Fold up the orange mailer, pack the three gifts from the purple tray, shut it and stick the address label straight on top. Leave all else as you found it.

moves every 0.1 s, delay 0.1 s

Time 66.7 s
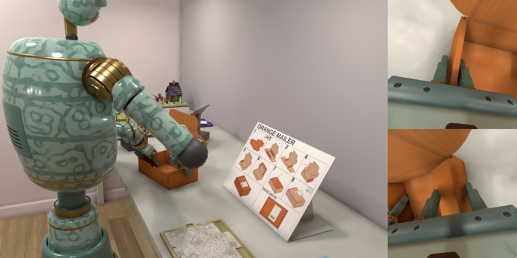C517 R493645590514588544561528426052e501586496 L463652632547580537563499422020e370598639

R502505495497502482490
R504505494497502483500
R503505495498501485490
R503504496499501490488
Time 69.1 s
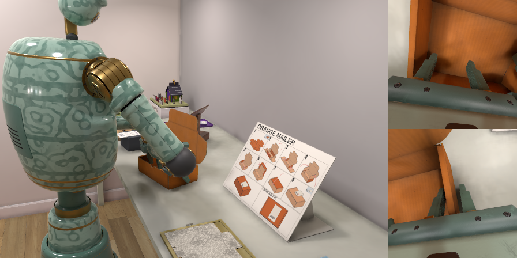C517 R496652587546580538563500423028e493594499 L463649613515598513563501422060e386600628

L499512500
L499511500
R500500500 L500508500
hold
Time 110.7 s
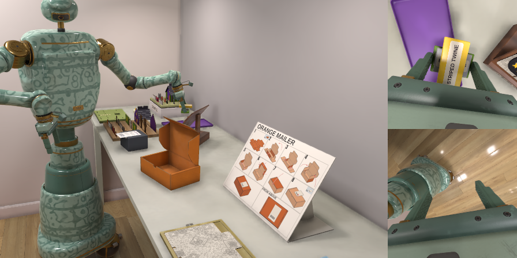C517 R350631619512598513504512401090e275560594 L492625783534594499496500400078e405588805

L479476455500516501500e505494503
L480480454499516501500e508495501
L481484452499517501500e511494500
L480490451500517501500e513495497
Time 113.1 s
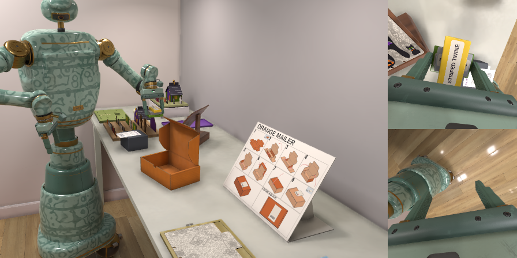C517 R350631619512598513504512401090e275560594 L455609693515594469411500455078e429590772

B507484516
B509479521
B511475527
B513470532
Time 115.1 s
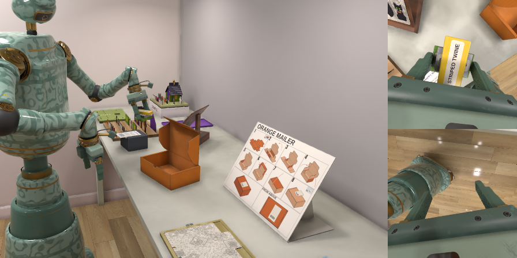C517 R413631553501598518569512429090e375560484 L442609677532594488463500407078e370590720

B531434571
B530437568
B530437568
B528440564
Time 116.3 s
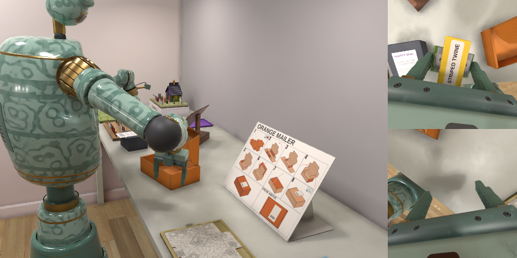C517 R483632542491598515596512476090e485560463 L442609663533594506518500402078e358590662

B512472529
B510477524
B507483518
B505488513
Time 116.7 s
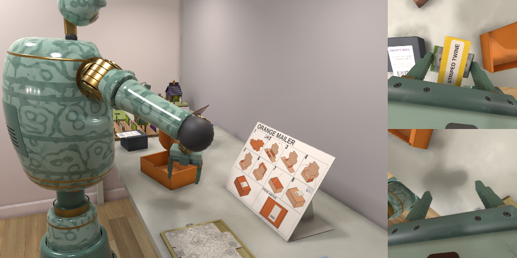C517 R495632544490598514598512484090e504560466 L443609661533594509526500404078e360590652

B503493507
hold
hold
hold
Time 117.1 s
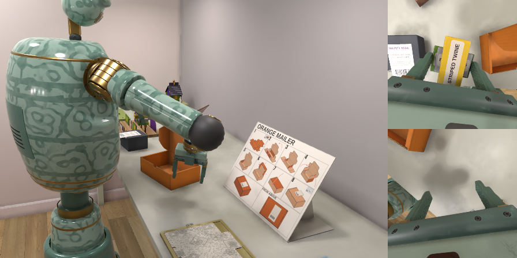C517 R498632545490598514598512487090e509560467 L443609660532594510529500404078e360590649

R502496522502489499500 L497508479500497500500
R505492544503478497500 L495517458500494500500
R511490551504473496500 L493521450500493500500e493519477
R518489550504473496500 L493521449500492500500e496521473
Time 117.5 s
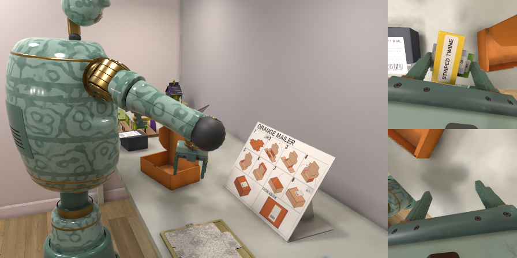C517 R499630554489598515599511503090e512563475 L442613652532594512533500406078e358592646

R525488545504474497500 L496520450500492500500e500520472
R530487543504473497500 L501520450499493500500e506521469
R532488541504473496500 L514516454499493500500
R532489542505475496500 L527513456499493500500
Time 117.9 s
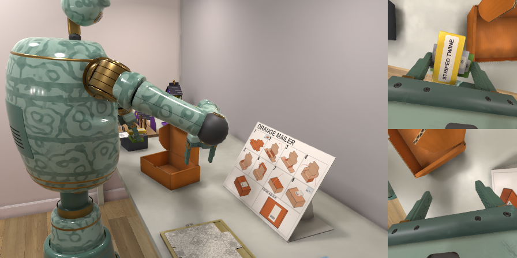C517 R509625574487598515590505543090e515565493 L440622630530594515544500410078e358601633

R529492544506485499500 L535510460500493499500
R524495546506495503500 L538510463500493500500
R521497547506500504500 L542510472500493500500
R518500547506501504500 L547510482500493499500
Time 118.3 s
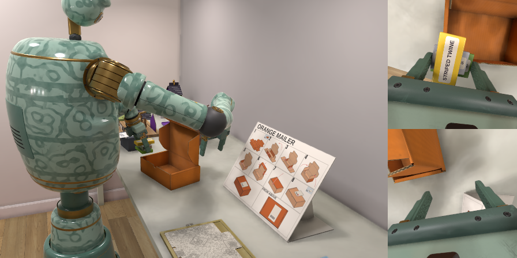C517 R522622593483597519577501564090e515565512 L453628612528594518553500415078e374608619

R508509545506501504500 L551510496499493499500
R494519540506501504500 L549512506499494499500
R482529531506501504500 L531521506500496499500e522490510
R474536521506501504500 L510531503e502496512
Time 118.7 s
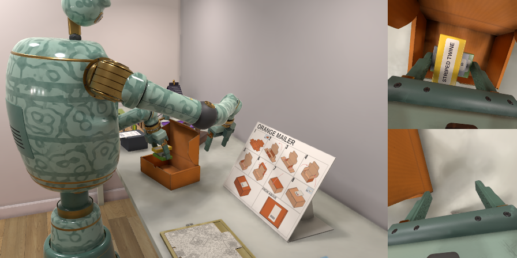C517 R526625612476593527577501564090e508566531 L474633608526594521562500422078e393606614

R473542512506501504500 L499536502e492499510
R477543506506501504500 L498536501e493500507
R488529502504501502500 L499529501e495500505
L499518501e497500503
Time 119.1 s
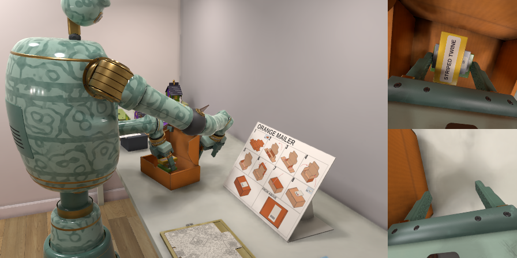C517 R515642619471589535577500564090e500574537 L477647609527594522563500422078e393604617

L499508501
L499504501500500500513
L499501500
hold
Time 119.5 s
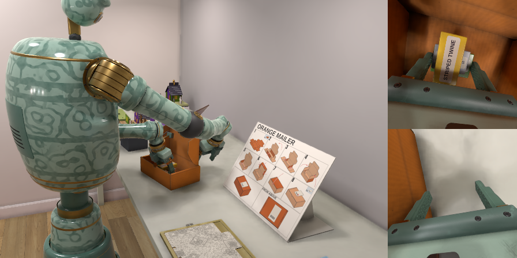C517 R514645619471588537577500563090e499576537 L477653609527594522563500422084e392604618

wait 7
R499499500
L500499500
hold
hold
hold
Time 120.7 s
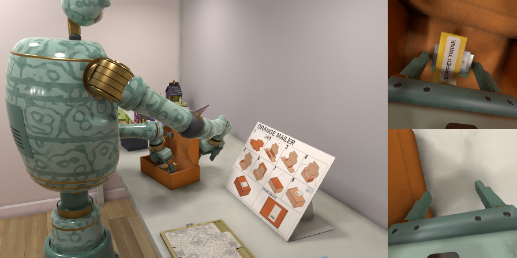C517 R514645619471588536577500563090e499576536 L477652609527594522563500422091e392604618

R497502499 L498478499
R494506498 L495457497500501500500
R493507498 L486457488501505501500e496504492
R493507498 L477463480503510503500e493506488
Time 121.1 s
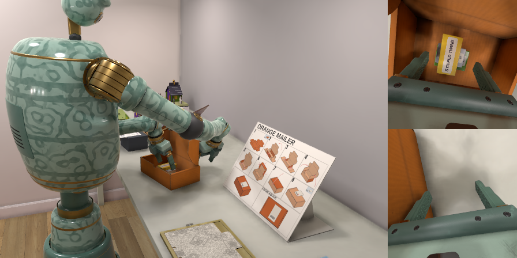C517 R513647618471588536577500563090e499577536 L475641608527594521562500421091e392605617

R494507498 L478463480504512504500
R494507498 L484462483504512503500
L492476490503508502500e506499499
R498501500 L497491496501503501500e509490528
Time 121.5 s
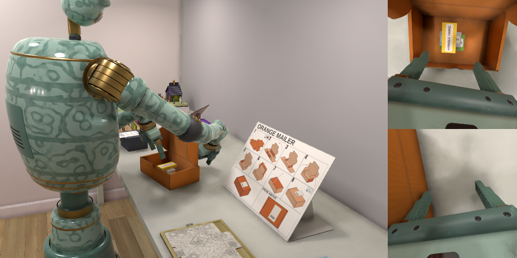C517 R510650618471588536577500563090e498579535 L467626600527594521548506412091e390607610

Le511483541
R500500500 Le512478543
L499500499e514473543
Le516470540
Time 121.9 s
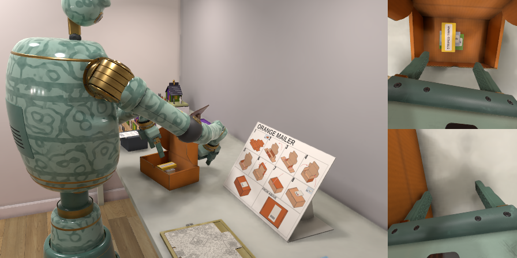C517 R510650618471588536577500563090e498579535 L467625600527594522547507412091e395601624

L499500500e517467537
Le518464533
L499500500e519462528
Le520460524
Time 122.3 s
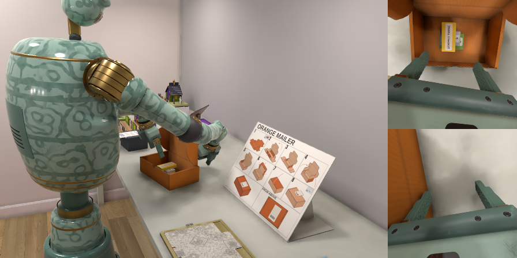C517 R510650618471588536577500563090e498579534 L467625600527594522547507412091e402587640

L499500500499500501500e520459520
L499499500499500501471e520458515
L498487502499507503500e512459516
L495468506497518506500e500463520
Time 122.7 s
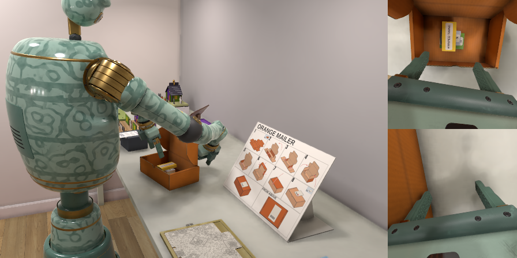C517 R510650618471588536577500563090e498579534 L466625600527594522546507412076e411570648

L493457507496524507500
L494454508496526508500
L499452508496527508500
L506452507496527508500
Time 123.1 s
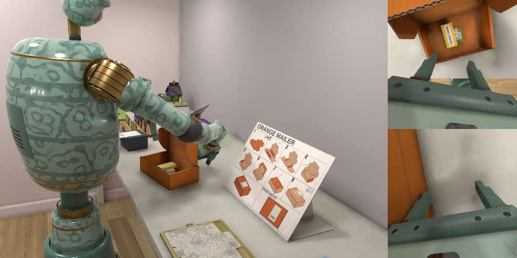C517 R510650618471588536577500563090e498579534 L464607604522597508512506401062e410555657

L514453508496527508500
L521457510496526508500e511479496
L530467515496526508500e517488490
L538482521497526508500e523497484
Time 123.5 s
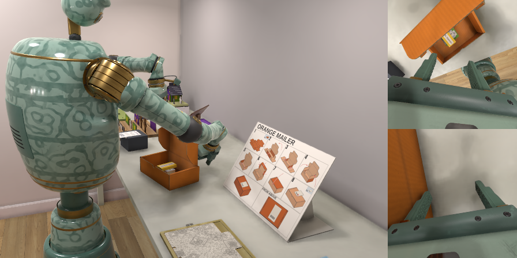C517 R510650618471588536577500563090e498579535 L473586609509599495468498405062e413542657

L543494525497526507500
L545501527497526507500
L539512522497526507500
L528525514497526507500
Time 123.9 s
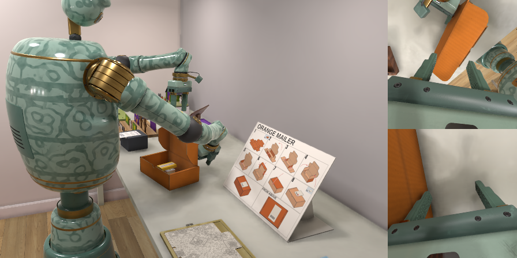C517 R510650618471588536577500563090e498579534 L490585618495599489439489422062e423542649

L516525507498519505500
L506513502500508502500
hold
L499501501501500499500
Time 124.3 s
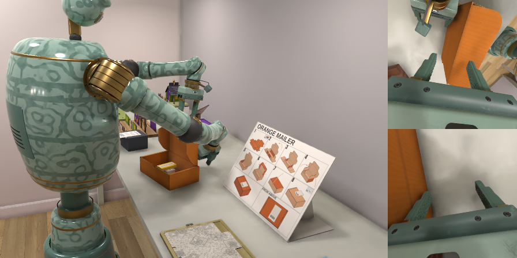C517 R510650618471588536577500563090e498579534 L496593620486598488424482438062e432546636

hold
hold
R499499499 L493506494500501500500
R498499497500501500500 L482516485500502500500
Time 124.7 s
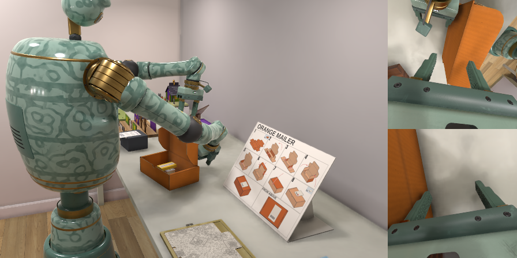C517 R510650618471588536577500563090e498579534 L496593620487598488424482438062e432546637

R497500497500502500500 L475524479
R498500498 L474527479
L478529482
L485530488
